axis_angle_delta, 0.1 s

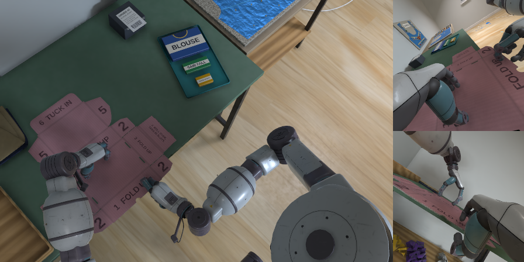R 602 40 -4, 63 2 -77, 77 3 64, 21, tips 24 30 133, 25 88 135, 8 54 93. L 793 128 41, -1 1 -100, -17 99 1, 74, tips 22 -11 153, 30 -105 155, 6 -105 154. Base. Camera 312 320 1509, 20 -35 -91, -71 -70 11

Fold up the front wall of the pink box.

right position: 0.0 0.0 0.1; gripper: 2.1; thumb: 0.0 0.1 -0.1; index: 0.0 0.0 0.0; middle: 0.0 0.0 0.0
left position: 0.1 0.0 -2.4; rotation: -0.17 -0.95 0.26 0.5; gripper: 7.4; thumb: 0.0 0.0 0.0; index: 0.0 0.0 0.0; middle: 0.0 0.0 0.0
base: 0.0 0.0 0.0
